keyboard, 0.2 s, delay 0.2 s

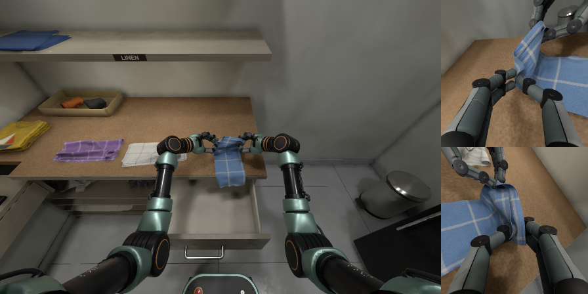R 88 554 522, -59 56 58, 35 -47 81, 0, tips 0 -5 146, 12 4 147, -12 4 147. L -27 555 529, 66 48 58, 41 42 -81, 0, tips 0 11 146, 12 -4 147, -12 -5 147. Base. Head 0 48. Camera 1434, 0 74 67, 100 0 0

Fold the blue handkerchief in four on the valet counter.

R> r3 s8 i1 q1 l1 L> r4 s9 i1 e1 j1
